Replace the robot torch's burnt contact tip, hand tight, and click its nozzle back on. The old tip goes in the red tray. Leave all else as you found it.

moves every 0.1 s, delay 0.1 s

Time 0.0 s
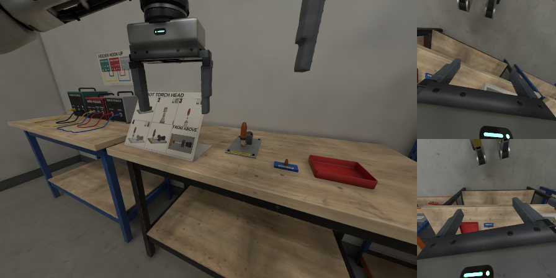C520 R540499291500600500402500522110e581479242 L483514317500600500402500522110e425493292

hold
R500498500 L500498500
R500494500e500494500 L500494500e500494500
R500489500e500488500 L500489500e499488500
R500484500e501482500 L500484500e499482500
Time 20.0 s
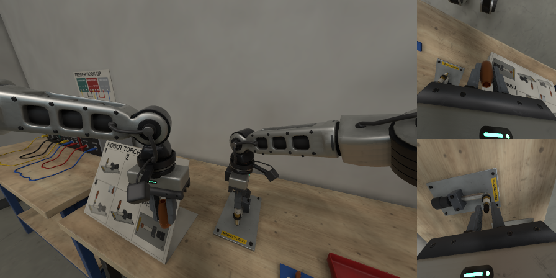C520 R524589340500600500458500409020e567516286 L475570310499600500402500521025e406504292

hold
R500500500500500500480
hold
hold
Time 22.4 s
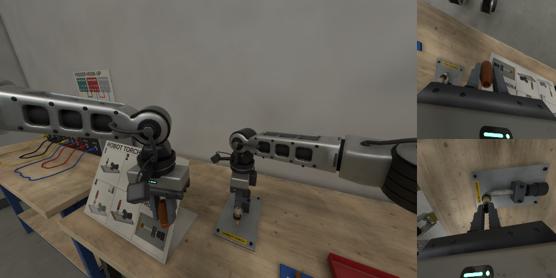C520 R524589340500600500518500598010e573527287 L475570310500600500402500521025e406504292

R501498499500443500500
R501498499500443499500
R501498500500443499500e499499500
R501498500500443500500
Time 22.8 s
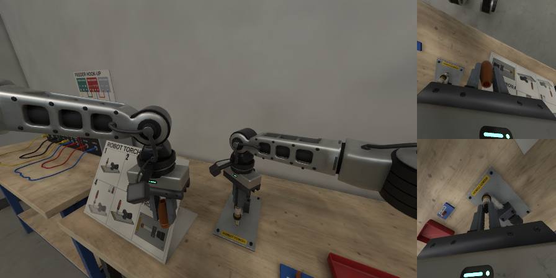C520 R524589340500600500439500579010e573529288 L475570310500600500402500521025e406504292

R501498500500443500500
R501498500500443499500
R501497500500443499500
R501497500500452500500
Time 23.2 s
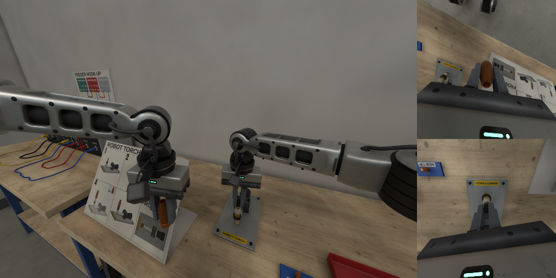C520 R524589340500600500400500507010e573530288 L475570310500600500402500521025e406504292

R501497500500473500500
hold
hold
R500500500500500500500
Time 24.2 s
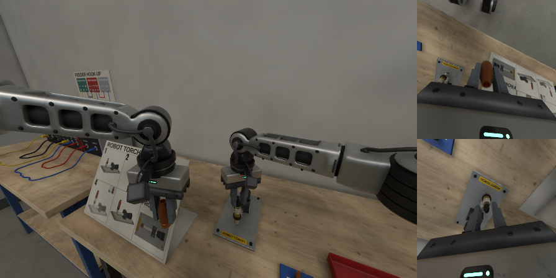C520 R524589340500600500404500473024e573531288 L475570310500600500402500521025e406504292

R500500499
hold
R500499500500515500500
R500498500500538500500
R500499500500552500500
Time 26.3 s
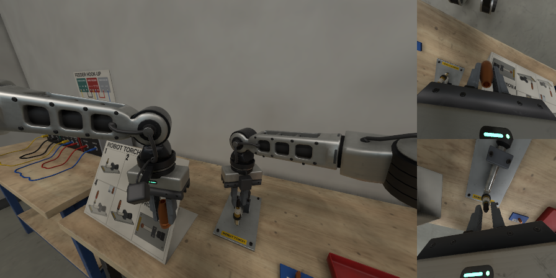C520 R524589340500600500600500504020e572524287 L475570310499600500402500521025e406505292

R500500500500558500500
R500500500500557500500
R500500500500557500500
R500500500500557500500
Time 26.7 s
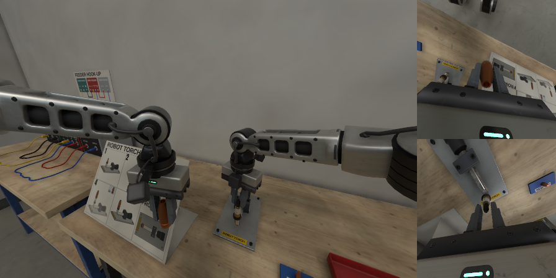C520 R524589340500600500569500428020e571521287 L475570310499600500402500521025e406504292

R500501500500557500500
R500500500500557500500e494490498
R500500500500557500500
R500500500500542500500
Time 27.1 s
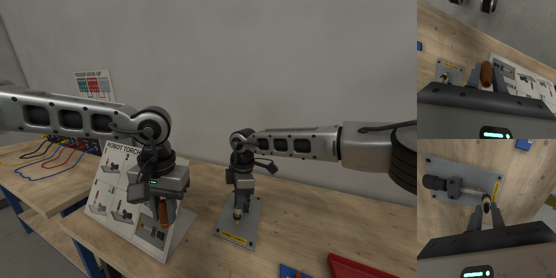C520 R524589340500600500503500400020e569518286 L475570310499600500402500521025e406505292

R500500500500520500500
hold
R500500500500500500480
hold
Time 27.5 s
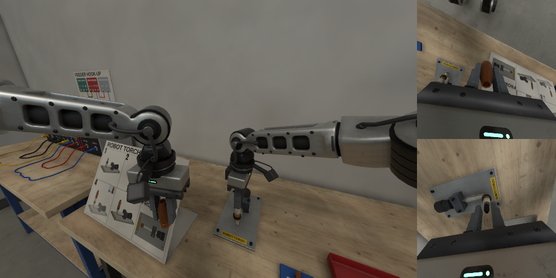C520 R524589340500600500455500411020e568516286 L475570310500600500402500521025e406504292

hold
hold
hold
R500500500500485500500
R500500500500463500500
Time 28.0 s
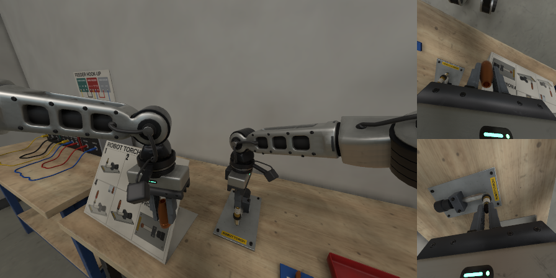C520 R524589340500600500458500409010e568516286 L475570310500600500402500521025e406504292

R500500500500448500500
R500499500500444500500
R500499499500443500500
R500499499500443500500
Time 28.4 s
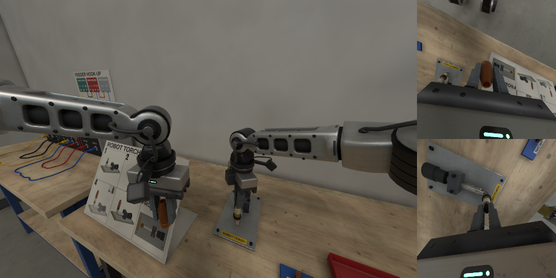C520 R524589340500600500520500402010e569519286 L475570310500600500402500521025e406504292

R500499499500443500500
R500499499500443500500
R500499499500443499500
R500499499500443499500
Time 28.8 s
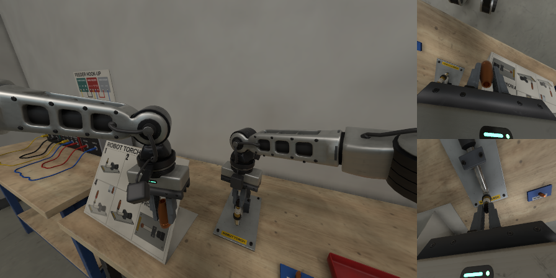C520 R524589340500600500591500458010e571522287 L475570310500600500402500521025e406504292

R500499499499443500500
R501499499499443500500
R501499498500443500500
R501498499500443499500e501501500
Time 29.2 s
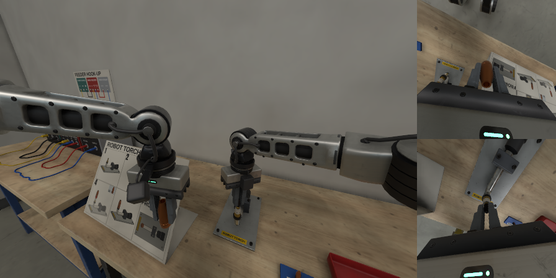C520 R524589340500600500592500540010e572525287 L475570310500600500402500521025e406504292

R501498499500443499500
R501498499500443499500
R501498499500443499500
R501498499500443499500
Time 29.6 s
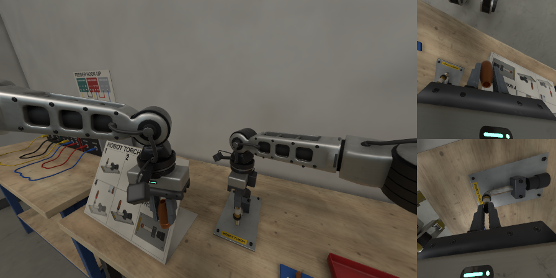C520 R523589340500600500532500595010e573527287 L475570310500600500402500521025e406504292

R502498499500443499500
R502498499500443499500
R502498500500443499500
R501498500500443499500
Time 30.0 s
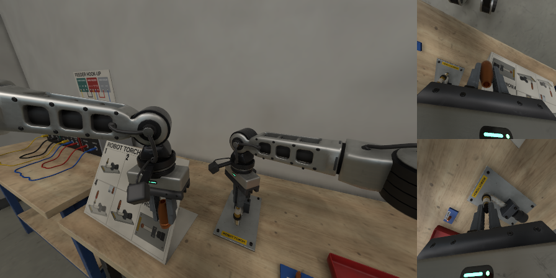C520 R524589340500600500460500592010e573529288 L475570310500600500402500521025e406504292

R501498500500443499500
R501497500500443499500
R501497500500443500500
R501497500500443500500
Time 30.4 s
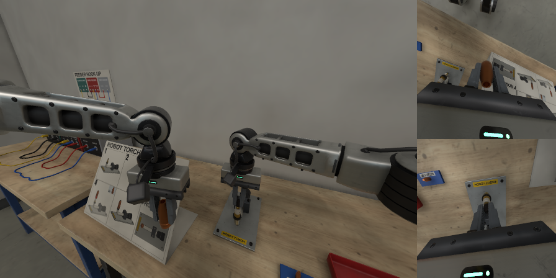C520 R524589340500600500402500522010e573531288 L475570310500600500402500521025e406504292

R501497500500457500500
R501497500500480500500
hold
hold
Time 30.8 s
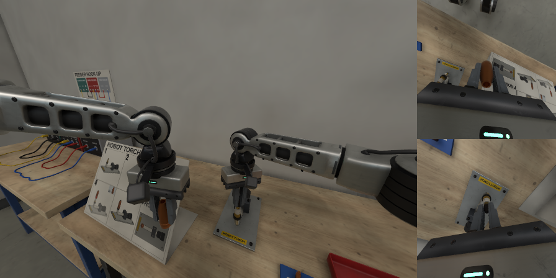C520 R524589340500600500404500473010e574532288 L475570310500600500402500521025e406504292

R500500500500500500500
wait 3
R500500500500500500515
R500500500500500500510
hold
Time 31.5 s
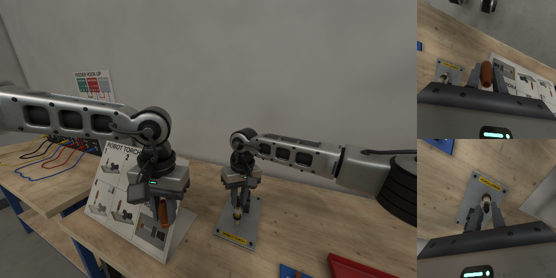C520 R524589340500600500404500473025e574532288 L475570310500600500402500521025e406505292

R500500499
R500500499500503500500
R500499500500521500500
R500498501500543500500
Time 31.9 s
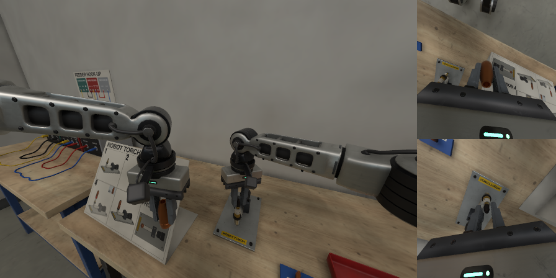C520 R524589340500600500403500478020e574532288 L475570310500600500402500521025e406505292

R500498501500554500500
R500500500500557500500
R500501499500557500500
R500500499500557500500
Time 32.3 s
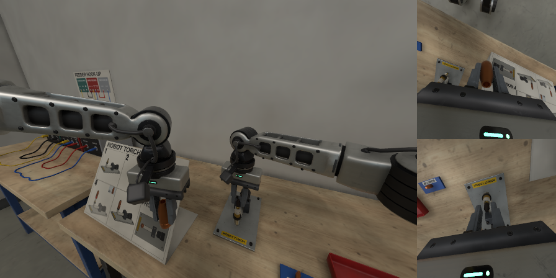C520 R524588340500600500415500553020e574531288 L475570310500600500402500521025e406505292

R500500500500557500500
R500500500500557500500
R500500500500557500500
R500500500500557500500e499493499
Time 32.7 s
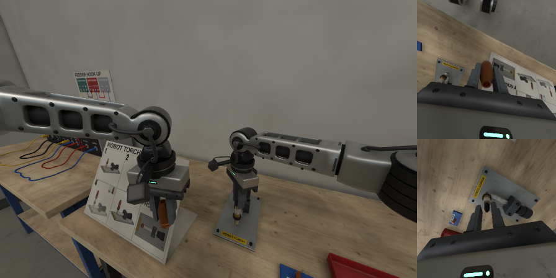C520 R524588340500600500482500598020e573530288 L475570310500600500402500521025e406505292

R500500500500557500500
R500500500500557500500
R500500500501557500500
R500500501501557500500
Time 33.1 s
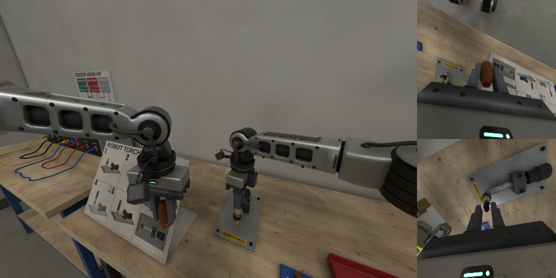C520 R524588340500600500561500579020e573528288 L475570310500600500402500521025e406505292

R500500500500557500500
R500500500500557500500
R500500500500557500500
R500501500500557500500
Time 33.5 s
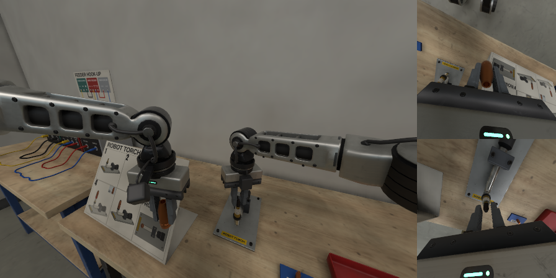C520 R524588340500600500600500508020e573527287 L475570310500600500402500521025e406505292

R500500500500558500500
R500500500500558500500e497492499
R500500500500557500500
R500500500501557500500
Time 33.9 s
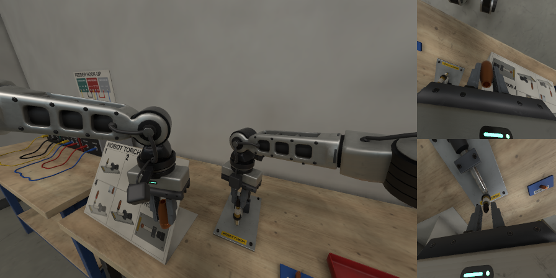C520 R524589340500600500572500431020e572524287 L475570310499600500402500521025e406505292

R500500500501557500500
R500500500500557500500
R500500500500557501500
R500500500500554501500
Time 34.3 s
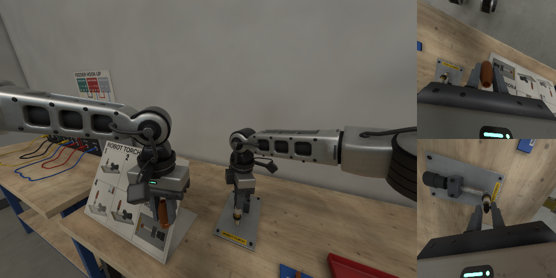C520 R524589340500600500497500400020e571522287 L475570310499600500402500521025e406505292

R500500499500536500500
hold
R500500500500503500500
R500500500500500500480
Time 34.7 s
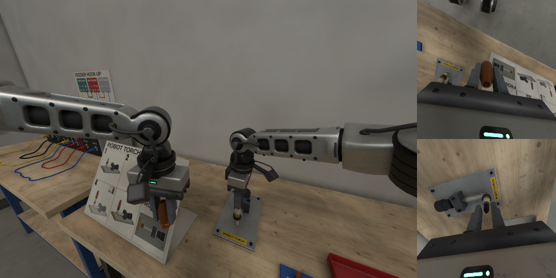C520 R524589340500600500456500410020e570520286 L475570310500600500402500521025e406505292

hold
hold
hold
R500500500500497500500
R500500500500479500500
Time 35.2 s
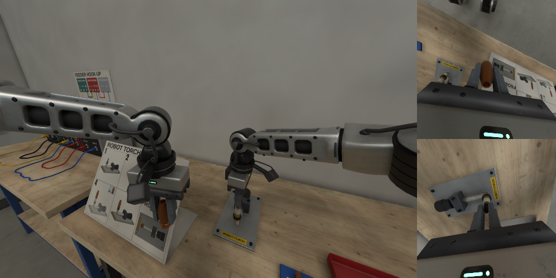C520 R524589340500600500456500410010e570520286 L475570310500600500402500521025e406505292

R500500500500458500500
R500500500499446500500
R500500500499443500500
R500500499500443500500
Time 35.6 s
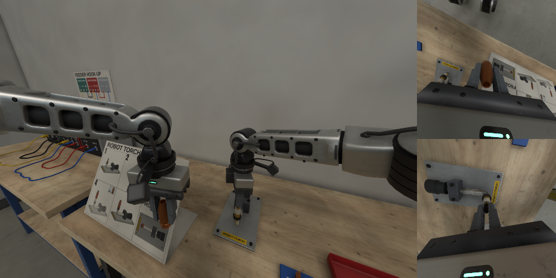C520 R524589340500600500495500400010e571522287 L475570310500600500402500521025e406505292

R500499499500443500500
R500499499500443500500
R500499499500443500500
R500499499500443500500
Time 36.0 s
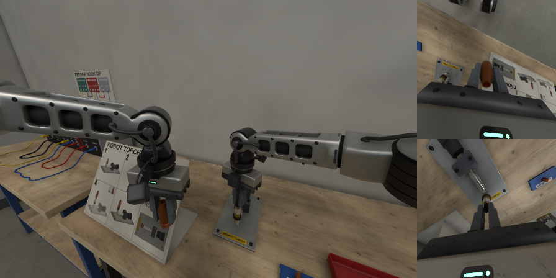C520 R524588340500600500578500437010e572525287 L475570310500600500402500521025e406504292

R500499499500443500500e501501500
R500499499500443500500
R501499499500443499500
R501499499500443500500
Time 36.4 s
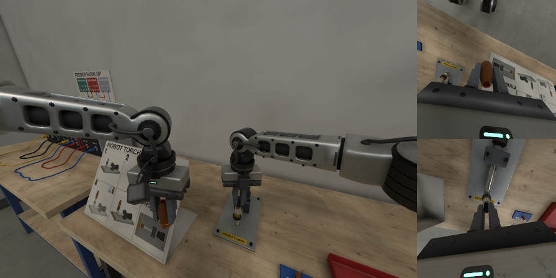C520 R524589340500600500599500516010e572526287 L475570310500600500402500521025e406505292

R501499499500443500500
R501499499500443499500
R501499499500443499500
R501498499500443499500
